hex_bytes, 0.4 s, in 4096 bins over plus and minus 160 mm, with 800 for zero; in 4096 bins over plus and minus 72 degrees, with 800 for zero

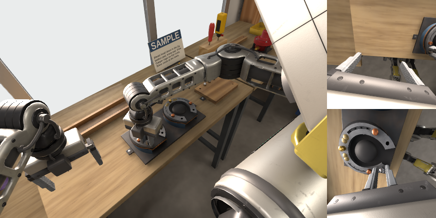R -89 512 345, 0 100 0, 92 0 -39, 22. L -248 415 193, 0 100 0, 85 0 53, 110. Base. Camera 582, -4 72 70, 100 6 0

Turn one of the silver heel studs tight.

8008008008057FE2E4CD6800800800800800800000800800800
